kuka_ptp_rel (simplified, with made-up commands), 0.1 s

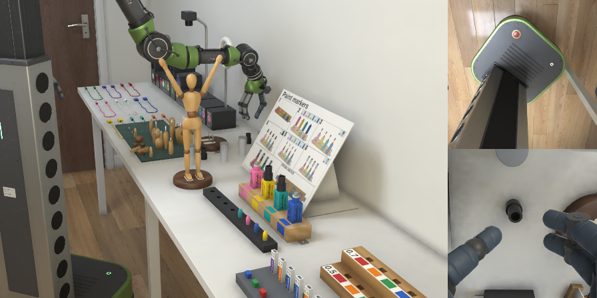R joints 49 21 67 11 -57 162, 454 -620 119, -10 10 -99, -83 54 13, 36, tips 0 -27 146, 12 26 146, -12 26 147. L joints -2 -43 132 34 -67 119, 236 159 172, 0 0 -100, 57 -82 0, 126, tips 0 75 145, 12 -74 147, -12 -74 147. Torso joints 757. Base. Camera -1458 -1153 697, 89 30 -34, 32 -95 1

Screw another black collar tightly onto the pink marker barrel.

R: PTP_REL {A1 -0.35, A2 0.36, A3 -2.14, A4 0.12, A5 1.96, A6 -0.67}
R: GRIP(35.9)
